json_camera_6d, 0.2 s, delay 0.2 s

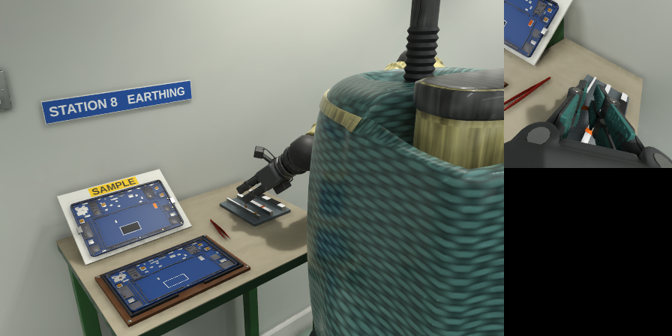R -10 65 1161, -61 44 66, 59 -31 75, 14. Camera 1337, -4 -94 -35
{"arm": {"position": [-0.010, 0.065, 1.161], "rotation": [-0.532, -0.844, 0.066, 0.586, -0.311, 0.748], "gripper": 0.014}}

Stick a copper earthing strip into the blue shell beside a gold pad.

{"arm": {"position": [-0.039, 0.081, 1.105], "rotation": [-0.622, -0.778, -0.088, 0.312, -0.350, 0.883], "gripper": 0.011}}
